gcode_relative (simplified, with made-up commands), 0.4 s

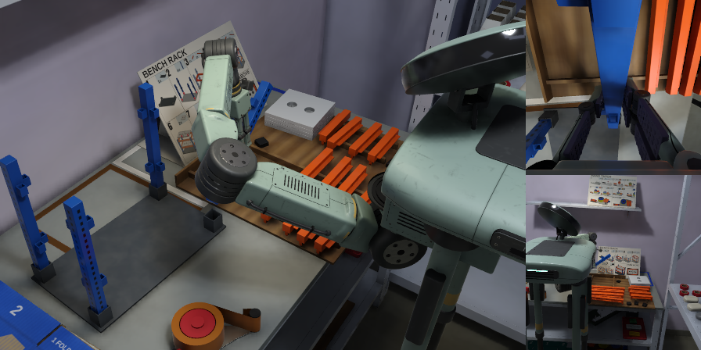R 697 -126 188, -12 -9 -99, -99 3 12, 24. Base. Camera 2 837 1043, 42 -65 -63, -83 -55 2

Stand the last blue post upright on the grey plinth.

G91 G1 X-7.4 Y59.8 Z32.5 A-21.1 B-0.5 C0.0 S14.4
